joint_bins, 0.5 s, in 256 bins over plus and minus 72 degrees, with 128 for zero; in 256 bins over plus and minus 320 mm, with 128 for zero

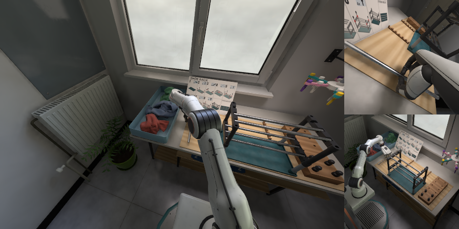R joints -30 53 61 -65 104 94, 689 216 31, 0 0 -100, 2 -100 0, 0, tips 24 52 154, 26 82 155, 9 62 91, -14 59 81, -31 59 74. Torso joints 458. Base. Camera 22 182 730, 70 21 -68, 29 -96 0

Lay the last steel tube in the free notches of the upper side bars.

128 124 126 125 134 122 0 128 128 128 128 128 128 128 129 128 128 129 128 128 128 128 128 128 128 128
